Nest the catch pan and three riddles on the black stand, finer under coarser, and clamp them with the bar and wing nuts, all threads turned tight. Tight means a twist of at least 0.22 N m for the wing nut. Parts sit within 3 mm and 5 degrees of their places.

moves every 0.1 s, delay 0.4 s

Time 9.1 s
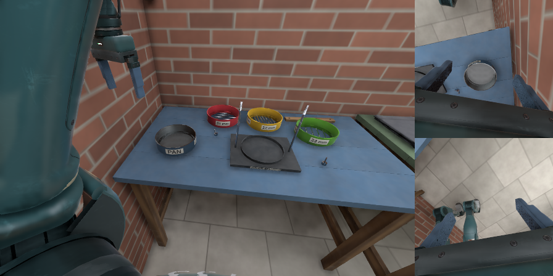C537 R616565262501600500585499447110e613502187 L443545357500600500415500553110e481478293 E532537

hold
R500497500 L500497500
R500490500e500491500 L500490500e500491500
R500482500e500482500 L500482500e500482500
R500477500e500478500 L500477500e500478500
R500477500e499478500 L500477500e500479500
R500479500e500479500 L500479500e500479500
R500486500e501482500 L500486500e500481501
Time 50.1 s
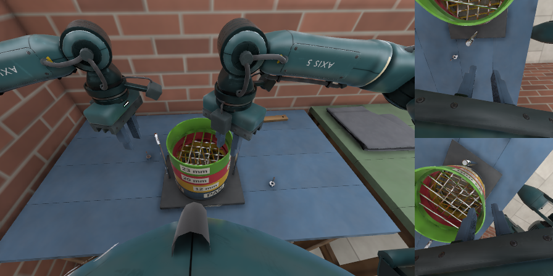C546 R509575312500600501575501434028e584531310 L452577319500600499479499402028e385531285 E496546

B497490523
B496484537
B495478550
B494474559
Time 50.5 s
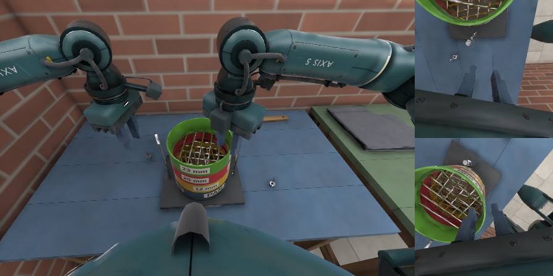C546 R509575312500600501575500434028e583531310 L452577319500600499479499402028e385531285 E496546

B494471566
B494469571
B494468573
B493468573
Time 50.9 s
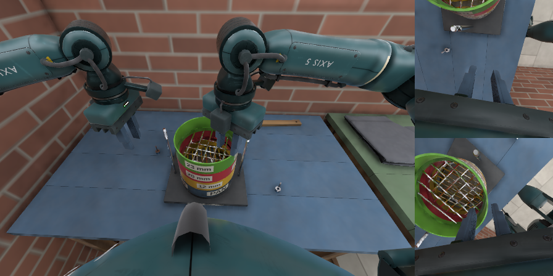C546 R509575312500600501575500434028e583531310 L452577319500600499479499402028e385531285 E496546

B493470570
B494472565
B495476555
B496481544
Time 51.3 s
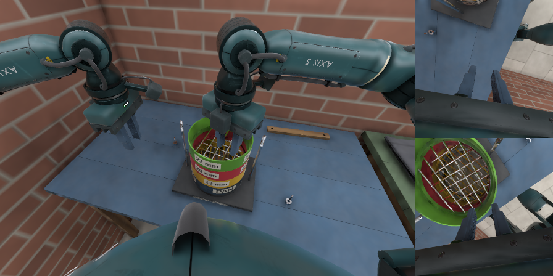C546 R509575312500600501575500434028e584531308 L452577319500600499479499402028e385531289 E496546

B497486533
B498492520
hold
hold
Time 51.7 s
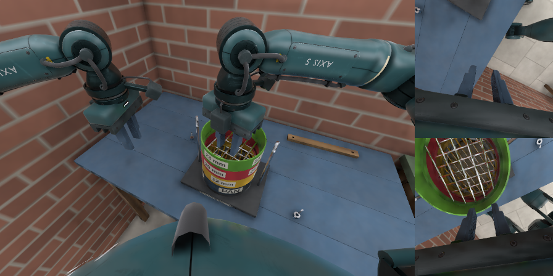C546 R509575312500600501575500434028e584531309 L452577319500600499479499402028e385531287 E496546

R513498500500502500524 B500500500
R528496500500505500500
R541495499500508500500
R549494499500511500500
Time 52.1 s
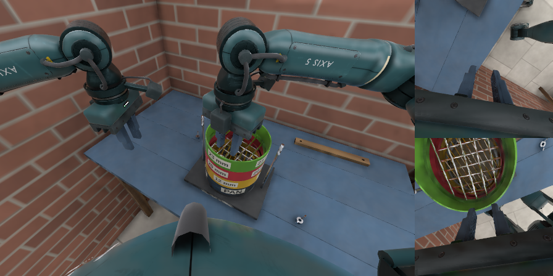C546 R509575312500600501575500434028e583531310 L452577319500600499479499402028e385531285 E496546

R552495501500512500500
R553497503499513500500
R552501506499514500500
R552504510500515500500
